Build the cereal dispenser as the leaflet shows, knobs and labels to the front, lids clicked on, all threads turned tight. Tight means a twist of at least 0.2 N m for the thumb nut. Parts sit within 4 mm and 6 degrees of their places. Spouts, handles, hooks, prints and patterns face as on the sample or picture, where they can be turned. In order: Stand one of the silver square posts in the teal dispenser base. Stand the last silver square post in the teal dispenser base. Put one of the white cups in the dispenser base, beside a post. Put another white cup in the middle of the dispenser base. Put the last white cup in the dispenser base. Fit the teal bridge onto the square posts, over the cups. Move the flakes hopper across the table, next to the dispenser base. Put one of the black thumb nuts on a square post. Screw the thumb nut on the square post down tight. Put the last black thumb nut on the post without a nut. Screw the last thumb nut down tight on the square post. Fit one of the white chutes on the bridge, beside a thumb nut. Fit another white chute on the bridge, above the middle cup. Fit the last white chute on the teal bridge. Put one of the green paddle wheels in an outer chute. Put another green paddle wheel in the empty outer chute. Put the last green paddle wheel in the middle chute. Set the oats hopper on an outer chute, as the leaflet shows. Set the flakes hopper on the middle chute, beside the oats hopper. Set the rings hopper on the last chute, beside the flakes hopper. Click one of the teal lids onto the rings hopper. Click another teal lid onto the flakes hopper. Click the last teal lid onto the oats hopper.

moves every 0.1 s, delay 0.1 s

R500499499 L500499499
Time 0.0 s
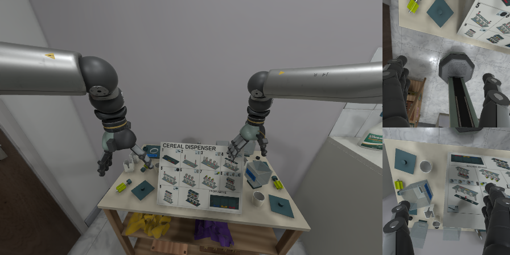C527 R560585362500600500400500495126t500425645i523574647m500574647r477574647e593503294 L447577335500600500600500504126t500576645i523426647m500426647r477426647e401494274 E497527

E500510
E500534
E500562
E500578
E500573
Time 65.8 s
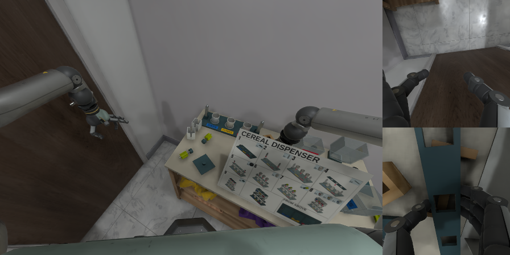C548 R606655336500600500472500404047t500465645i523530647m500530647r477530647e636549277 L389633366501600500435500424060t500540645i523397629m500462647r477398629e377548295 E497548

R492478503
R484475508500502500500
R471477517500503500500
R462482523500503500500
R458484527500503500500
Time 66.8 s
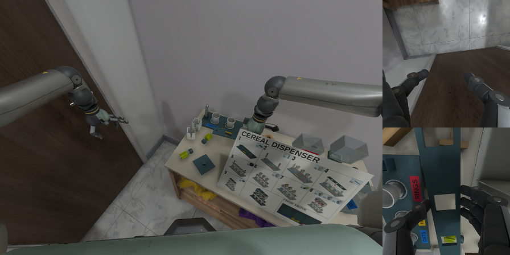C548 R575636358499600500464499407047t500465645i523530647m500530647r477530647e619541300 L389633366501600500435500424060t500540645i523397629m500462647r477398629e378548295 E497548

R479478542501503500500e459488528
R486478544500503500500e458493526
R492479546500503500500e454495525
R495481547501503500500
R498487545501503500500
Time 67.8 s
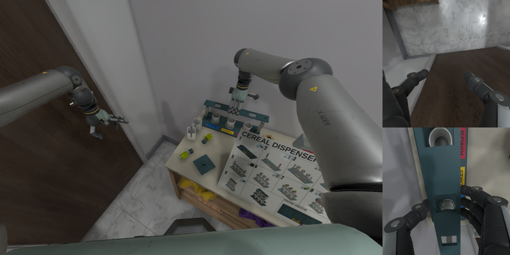C548 R566623400500600500456500410047t500465645i523530647m500530647r477530647e570538324 L389633365501600500435500424060t500540645i523397629m500462647r477398629e378547294 E497548

Re496504501
hold
hold
hold
R501499496
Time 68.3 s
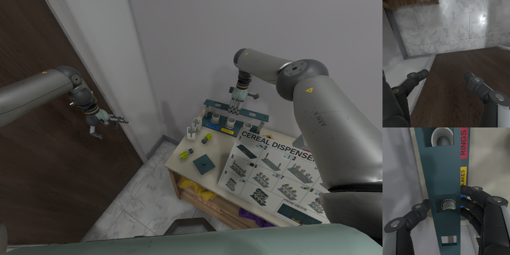C548 R566623401500600500456500410047t500465645i523530647m500530647r477530647e568539325 L389633365501600500435500424060t500540645i523397629m500462647r477398629e378548295 E497548

R501499495
hold
hold
hold
R501503496
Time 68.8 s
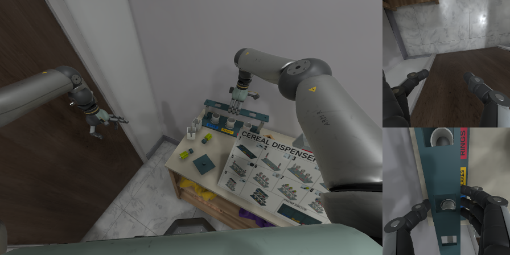C548 R566623400500600500456500410047t500465645i523530647m500530647r477530647e569538325 L389633365501600500435500424060t500540645i523397629m500462647r477398629e378548295 E497548

R500508495499501501500
R501512495
R500513496
R501512496
R501509497
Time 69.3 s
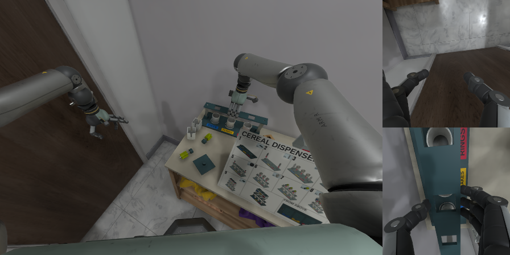C548 R566629400499600499455499411047t500465645i523530646m500530647r477530647e570541325 L389633365501600500435500424060t500540645i523397629m500462647r477398629e378548294 E497548

R501504498
R500501497
hold
hold
Rt500521495i500489498m500489498r500488498
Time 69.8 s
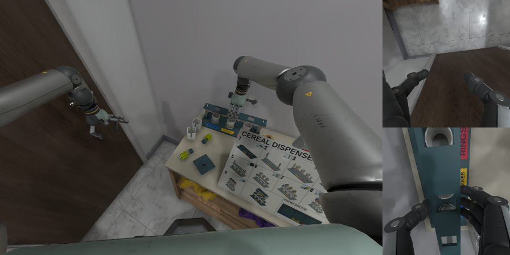C548 R566631400499600499455499411047t500465645i523530646m500530647r477530647e570542325 L389633366501600500435500424060t500540645i523397629m500462647r477398629e378548295 E497548

Rt500507498i500496499m500496499r500496499
Rt500499500i500501500m500501500r500501500
hold
Ri500501500m500501500r500501500
Rt500499500i500501500m500501500r500501500
Rt500498500i500503500m500503500r500503500
Rt500494500i500508500m500508500r500508500
R501500498t500493500r500507500
Rt500496500m500505500
Rt500499500i500502500
